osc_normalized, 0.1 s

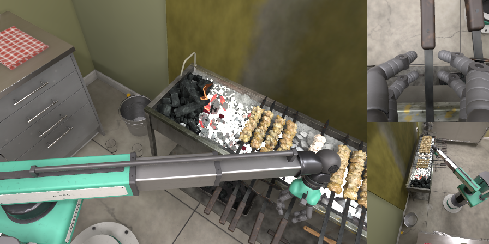R 95 -848 887, -35 22 -91, 52 86 0, 31, tips 18 -24 147, 18 23 146, -18 23 146, -18 -24 146. Camera -212 -474 1785, 60 2 -80, 6 -100 2

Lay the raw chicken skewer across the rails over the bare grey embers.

[0.000, 0.000, 0.000, 0.000, 0.000, 0.000, 0.57, 0.000, 0.029, 0.001, 0.000, -0.015, 0.006, 0.000, -0.015, 0.006, 0.000, 0.017, 0.007]
